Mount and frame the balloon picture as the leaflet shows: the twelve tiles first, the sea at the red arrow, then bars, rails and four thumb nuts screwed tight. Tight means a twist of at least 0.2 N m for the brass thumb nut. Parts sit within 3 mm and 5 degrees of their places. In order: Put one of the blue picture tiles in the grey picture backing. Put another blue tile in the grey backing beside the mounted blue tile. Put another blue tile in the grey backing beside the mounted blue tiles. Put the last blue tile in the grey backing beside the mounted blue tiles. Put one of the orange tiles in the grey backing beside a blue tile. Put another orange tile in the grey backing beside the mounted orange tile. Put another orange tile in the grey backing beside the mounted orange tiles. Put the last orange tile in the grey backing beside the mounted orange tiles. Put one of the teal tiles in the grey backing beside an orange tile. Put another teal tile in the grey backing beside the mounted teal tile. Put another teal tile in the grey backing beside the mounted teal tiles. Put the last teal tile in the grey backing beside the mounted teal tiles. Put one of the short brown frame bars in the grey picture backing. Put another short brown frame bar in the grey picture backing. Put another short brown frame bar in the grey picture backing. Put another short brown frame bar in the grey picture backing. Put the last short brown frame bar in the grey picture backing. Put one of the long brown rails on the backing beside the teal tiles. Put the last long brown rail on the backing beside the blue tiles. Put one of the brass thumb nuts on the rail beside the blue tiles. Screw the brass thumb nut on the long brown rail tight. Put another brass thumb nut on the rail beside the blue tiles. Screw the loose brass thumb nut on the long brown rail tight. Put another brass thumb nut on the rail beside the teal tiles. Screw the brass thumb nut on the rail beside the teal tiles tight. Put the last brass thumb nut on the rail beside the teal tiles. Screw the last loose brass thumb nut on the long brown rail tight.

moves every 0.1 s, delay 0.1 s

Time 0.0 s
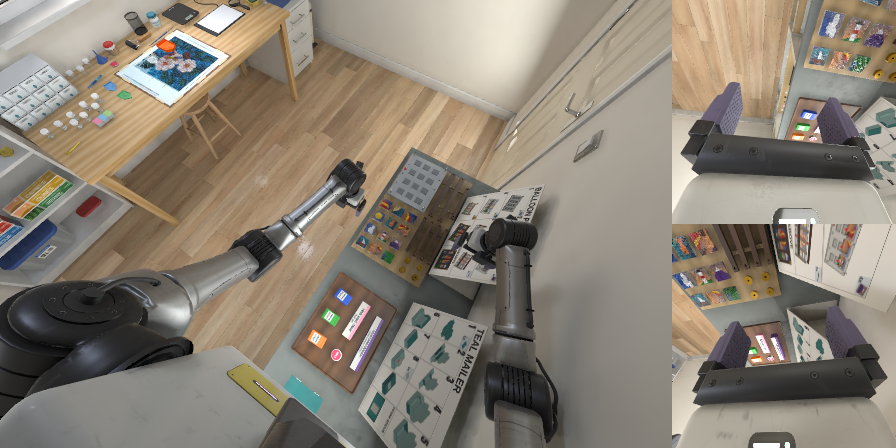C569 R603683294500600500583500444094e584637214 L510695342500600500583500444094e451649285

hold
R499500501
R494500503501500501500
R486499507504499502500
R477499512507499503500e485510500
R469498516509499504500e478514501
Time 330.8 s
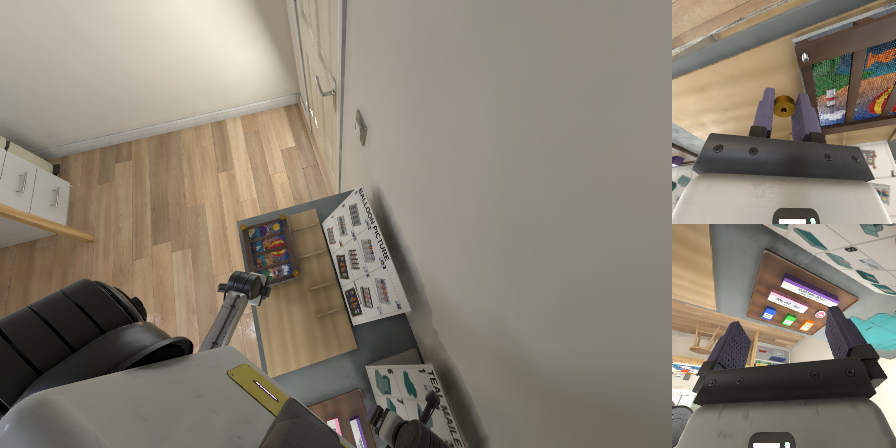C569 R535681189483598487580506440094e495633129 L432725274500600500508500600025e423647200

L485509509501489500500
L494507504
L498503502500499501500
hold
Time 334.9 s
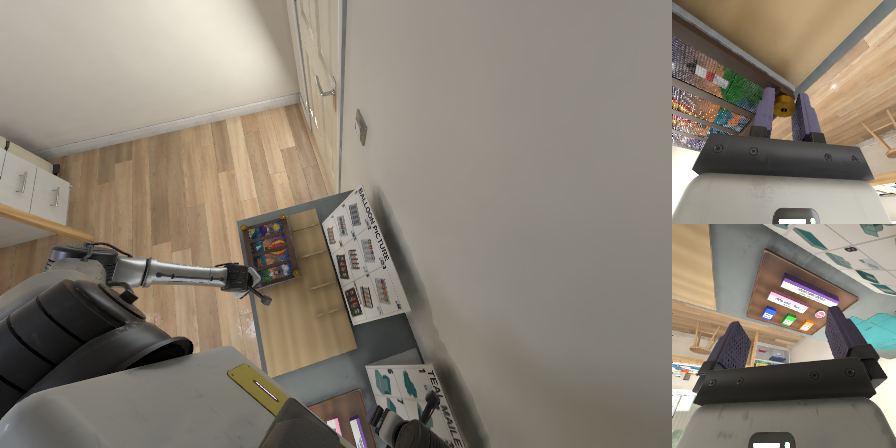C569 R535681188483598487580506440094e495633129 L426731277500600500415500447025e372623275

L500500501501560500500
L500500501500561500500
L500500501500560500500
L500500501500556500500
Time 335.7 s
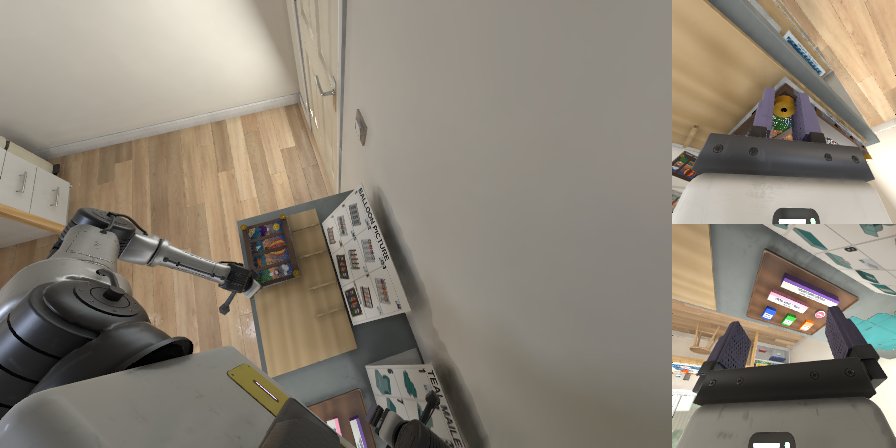C569 R535681188483598487580506440094e495633129 L426731277500600500425500566025e377620288

hold
hold
L500500501500500500514
L500500501500500500508
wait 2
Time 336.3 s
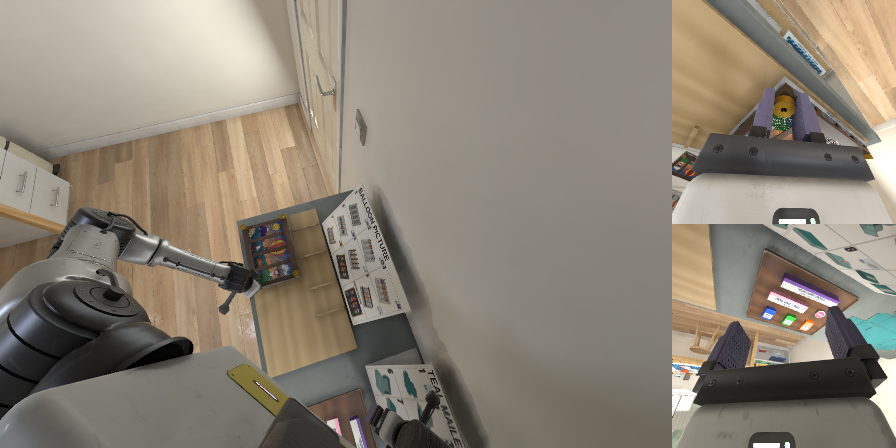C569 R535681189483598487580506440094e495633129 L426731277500600500425500566033e377620288

L500501499500496500500
L500500500500476500500
L500500500500455500500
L500500499500443500500e490506477
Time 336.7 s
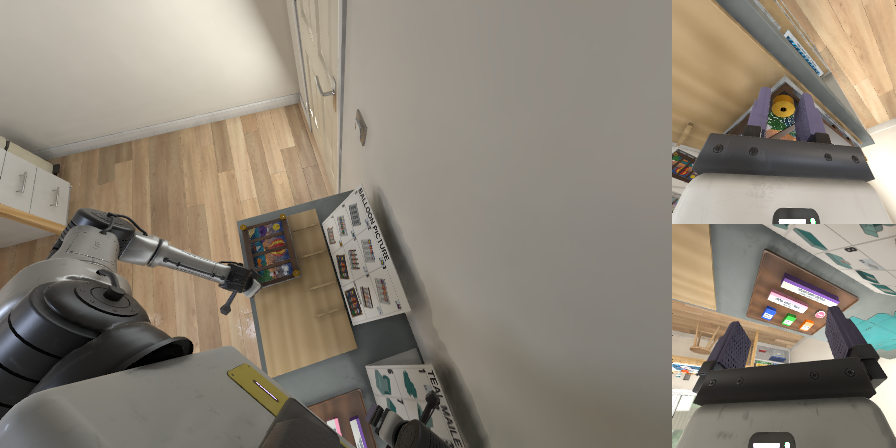C569 R535681189483598487580506440094e495633129 L426731277500600500412500548033e376621285

L501500499500441500500
L500500499500441500500
L500500501500441500500
L500500500500441500500
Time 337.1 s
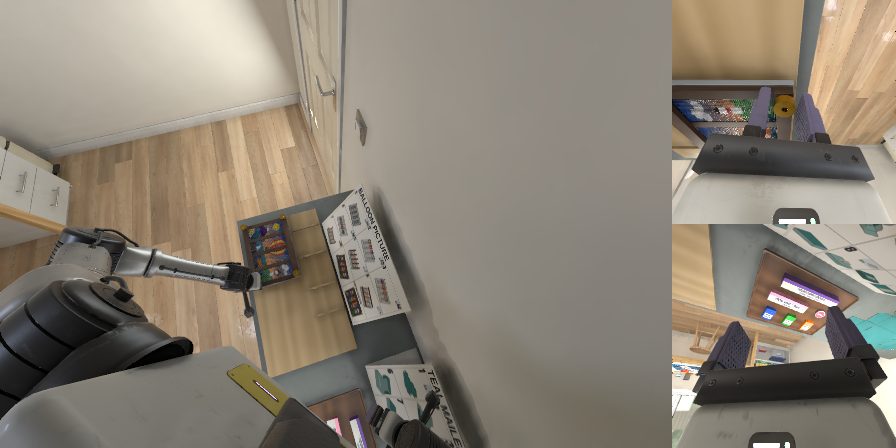C569 R535681189483598487580506440094e495633129 L426731277500600500406500467033e372623275

L500500500500440500500
L500500499500441500500
L500500500500441500500
L500500500500441500500e498511462
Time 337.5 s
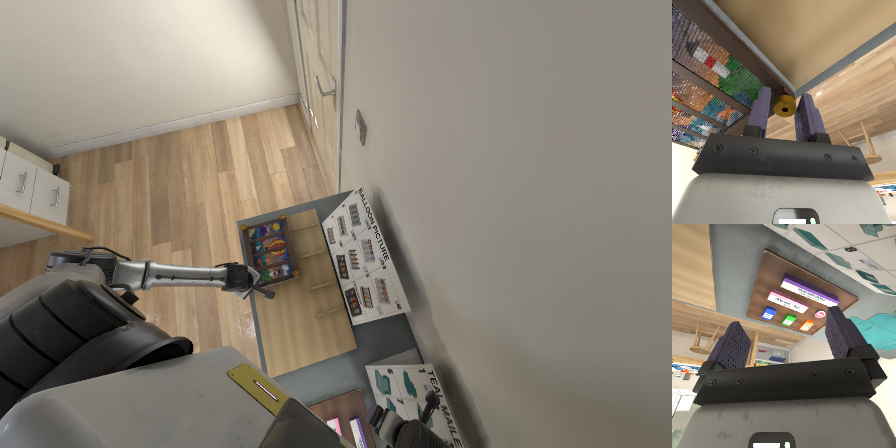C569 R535681189483598487580506440094e495633129 L426731277500600500462500407033e370626264

L500500500500441500500
L500500499500441500500
L500500500501441501500
L500500500500441501500
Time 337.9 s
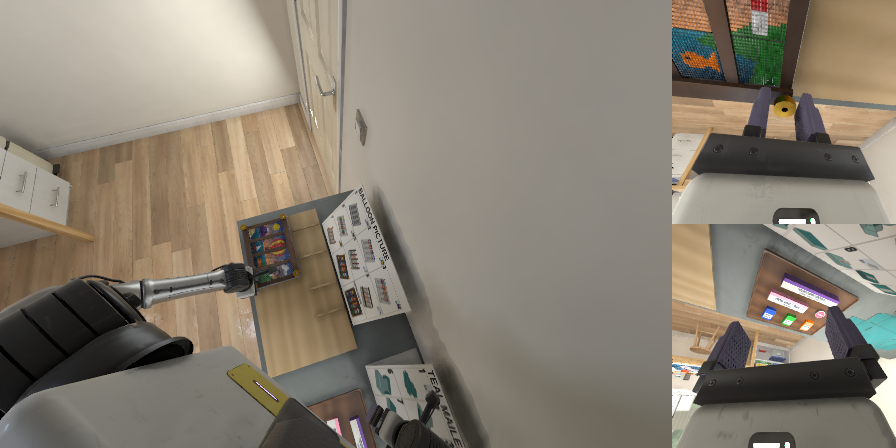C569 R535681189483598487580506440094e495633129 L426731277500600500544500410033e372632246

L501500500500441500500
L501500500501441500500
L500500500501441500500
L500500499500441500500
